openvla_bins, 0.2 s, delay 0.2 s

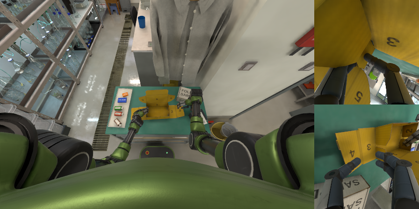R 219 27 969, -56 41 72, -83 -21 -52, 34, tips 0 -22 144, 12 29 147, -12 29 146. L -108 42 1014, 48 -40 78, -86 -4 50, 0, tips 0 2 141, 12 -10 148, -12 -13 147. Base. Head 0 63. Camera 967, 0 -45 -89

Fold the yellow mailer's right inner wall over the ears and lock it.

124 134 141 127 122 131 83 128 127 128 128 128 128 128 128 128 128 128 128 128 128 128 0 128 128 128 128 128 128 128 128 128 128 128 128 128 128
